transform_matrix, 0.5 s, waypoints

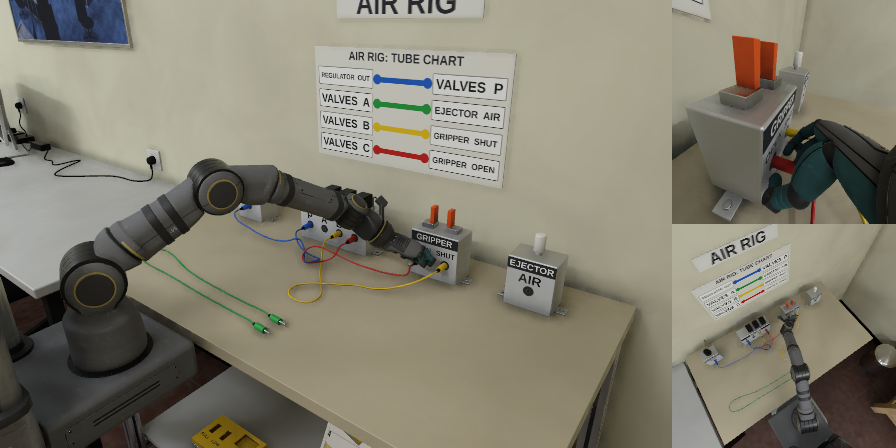R 659 -313 38, 61 -4 -79, -7 -100 0, 18, tips 13 17 91, 14 57 92, 6 37 56. Base. Camera -292 -836 602, 71 58 -40, 62 -78 -3
matrix: 0.792 -0.065 0.607 0.659 -0.049 -0.998 -0.043 -0.313 0.608 0.004 -0.794 0.038; gripper: 0.018; thumb: 0.013 0.017 0.091; index: 0.014 0.057 0.092; middle: 0.006 0.037 0.056
base: 0.000 0.000 0.000

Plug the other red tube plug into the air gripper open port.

matrix: 0.792 -0.066 0.607 0.656 -0.050 -0.998 -0.043 -0.310 0.608 0.004 -0.794 0.046; gripper: 0.016; thumb: 0.014 0.020 0.091; index: 0.014 0.059 0.092; middle: 0.005 0.037 0.061
